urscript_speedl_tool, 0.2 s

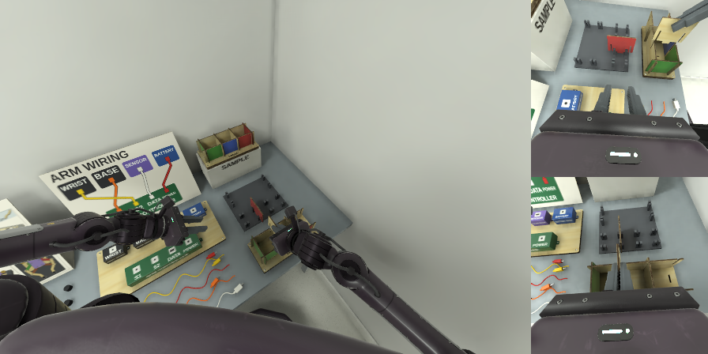R 37 608 285, -38 70 60, 84 0 54, 3. L -213 598 294, 61 69 39, 54 0 -84, 29. Base. Head 11 50. Camera 750, 0 77 64, 100 0 0

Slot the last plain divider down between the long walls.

speedl(in_tool([-0.053, 0.002, 0.051, 0.00, 0.00, 0.00]), a=5) # right
rq_move(255) # right
speedl(in_tool([0.000, 0.000, 0.000, 0.00, 0.00, 0.00]), a=5) # left
rq_move(188) # left
set_base([0.000, 0.000, 0.00])
set_head([0.00, 0.00])
